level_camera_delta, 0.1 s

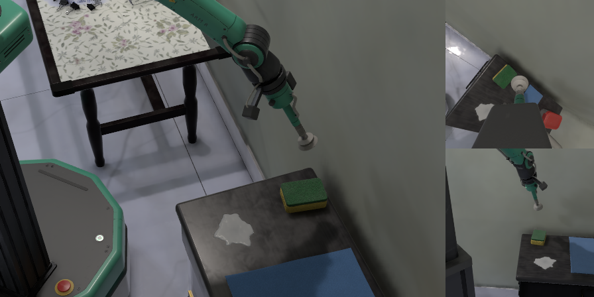R 181 1159 1051, 46 88 -10, 79 -46 -41, 40. Camera 1870, 0 75 67, 100 0 0

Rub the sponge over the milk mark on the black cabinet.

R500520500500500500500
